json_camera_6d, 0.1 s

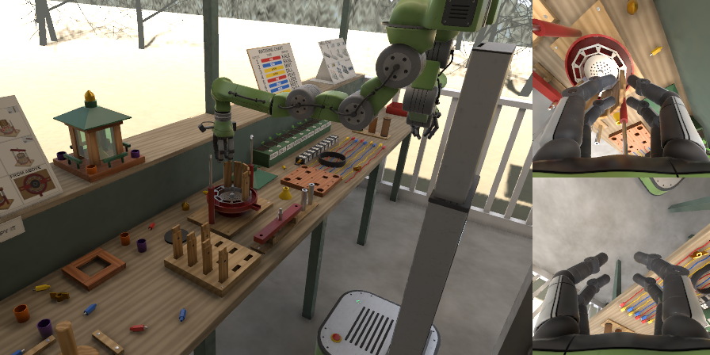R 742 -201 1798, -5 90 44, -98 4 -18, 35, tips 18 -26 147, 18 26 147, -18 26 147, -18 -26 147. L -162 -76 1421, -5 89 45, -38 -44 82, 15, tips 18 15 147, 18 -16 147, -18 -16 147, -18 16 146. Base. Camera 785, 5 -90 -44
{"right": {"position": [0.742, -0.201, 1.798], "rotation": [0.184, 0.444, -0.877, -0.982, 0.042, -0.184], "gripper": 0.035, "thumb": [0.018, -0.026, 0.147], "index": [0.018, 0.026, 0.147], "middle": [-0.018, 0.026, 0.147], "ring": [-0.018, -0.026, 0.147]}, "left": {"position": [-0.162, -0.076, 1.421], "rotation": [-0.925, 0.130, -0.358, -0.377, -0.438, 0.816], "gripper": 0.015, "thumb": [0.018, 0.015, 0.147], "index": [0.018, -0.016, 0.147], "middle": [-0.018, -0.016, 0.147], "ring": [-0.018, 0.016, 0.146]}, "base": [0.000, 0.000, 0.000]}

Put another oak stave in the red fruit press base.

{"right": {"position": [0.743, -0.201, 1.797], "rotation": [0.183, 0.445, -0.877, -0.982, 0.042, -0.184], "gripper": 0.036, "thumb": [0.018, -0.026, 0.147], "index": [0.018, 0.026, 0.147], "middle": [-0.018, 0.026, 0.147], "ring": [-0.018, -0.026, 0.147]}, "left": {"position": [-0.155, -0.082, 1.403], "rotation": [-0.868, 0.193, -0.458, -0.495, -0.416, 0.763], "gripper": 0.018, "thumb": [0.018, 0.017, 0.147], "index": [0.018, -0.017, 0.147], "middle": [-0.018, -0.017, 0.147], "ring": [-0.018, 0.017, 0.146]}, "base": [0.000, 0.000, 0.000]}
